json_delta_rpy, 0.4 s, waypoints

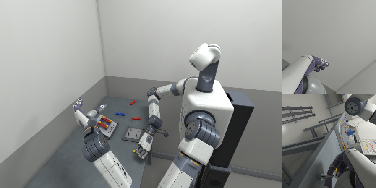R 347 95 24, 50 20 -84, -16 98 14, 0, tips 18 36 106, 19 55 107, 6 43 72, -10 40 63, -21 39 57. L 542 188 426, 3 -99 13, -99 -5 -14, 96, tips 15 12 123, 21 -106 124, 4 -106 125, -13 -107 122, -28 -104 102. Camera 204 693 784, 19 -86 -48, -97 -22 0

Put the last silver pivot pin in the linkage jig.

{"right": {"position": {"x": 16.5, "y": -49.4, "z": 44.8}, "rotation": {"roll": 0.0, "pitch": -0.1, "yaw": -5.4}, "thumb": {"thumb_x": 0.6, "thumb_y": 3.1, "thumb_z": -1.4}, "index": {"index_x": 0.6, "index_y": -3.3, "index_z": -1.5}, "middle": {"middle_x": 0.0, "middle_y": 0.0, "middle_z": -4.7}, "ring": {"ring_x": 0.1, "ring_y": 0.4, "ring_z": -4.3}, "little": {"little_x": 1.1, "little_y": 1.1, "little_z": -2.7}}, "left": {"position": {"x": 0.0, "y": 0.1, "z": 0.0}}}
